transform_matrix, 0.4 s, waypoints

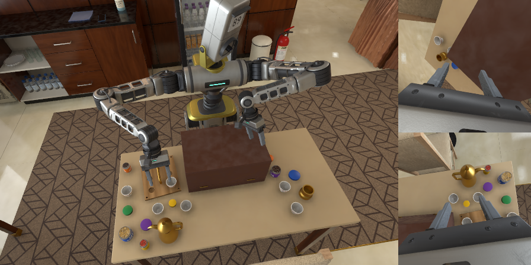R 473 -314 258, 48 4 -88, 9 -100 0, 65. L 350 136 267, 34 24 -91, -85 -34 -41, 70. Base. Camera 950 -188 1105, -64 7 -77, 16 99 -5
right matrix: 0.873 0.086 0.480 0.473 0.074 -0.996 0.043 -0.314 0.482 -0.002 -0.876 0.258; gripper: 0.065
left matrix: 0.409 -0.845 0.344 0.350 -0.909 -0.344 0.236 0.136 -0.081 -0.409 -0.909 0.267; gripper: 0.070
base: 0.000 0.000 0.000

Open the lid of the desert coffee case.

right matrix: 0.873 0.086 0.480 0.473 0.074 -0.996 0.044 -0.314 0.482 -0.003 -0.876 0.258
left matrix: 0.075 -0.821 0.566 0.366 -0.991 0.004 0.137 0.015 -0.115 -0.571 -0.813 0.271
